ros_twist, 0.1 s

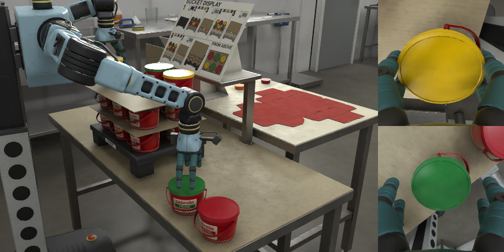R 354 -503 119, 0 0 -100, -56 -83 0, 112, tips 18 -66 131, 19 66 131, -19 66 131, -19 -66 131. L 270 61 340, -1 0 -100, -95 -30 0, 105, tips 19 60 132, 19 -61 132, -19 -61 132, -19 61 132. Base. Camera -66 -1444 675, 38 85 -37, 91 -41 -1

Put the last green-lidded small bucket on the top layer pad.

right_twist: {linear: {x: -0.005, y: 0.002, z: -0.118}, angular: {x: 0.00, y: 0.00, z: 0.00}}
right_gripper: {position: 0.112}
right_thumb: {thumb_x: 0.000, thumb_y: 0.000, thumb_z: 0.000}
right_index: {index_x: 0.000, index_y: 0.000, index_z: 0.000}
right_middle: {middle_x: 0.000, middle_y: 0.000, middle_z: 0.000}
right_ring: {ring_x: 0.000, ring_y: 0.000, ring_z: 0.000}
left_twist: {linear: {x: -0.003, y: 0.002, z: -0.054}, angular: {x: 0.00, y: 0.00, z: 0.00}}
left_gripper: {position: 0.090}
left_thumb: {thumb_x: 0.000, thumb_y: 0.000, thumb_z: 0.000}
left_index: {index_x: 0.000, index_y: 0.000, index_z: 0.000}
left_middle: {middle_x: 0.000, middle_y: 0.000, middle_z: 0.000}
left_ring: {ring_x: 0.000, ring_y: 0.000, ring_z: 0.000}
cmd_vel: {linear: {x: 0.000, y: 0.000}, angular: {z: 0.00}}
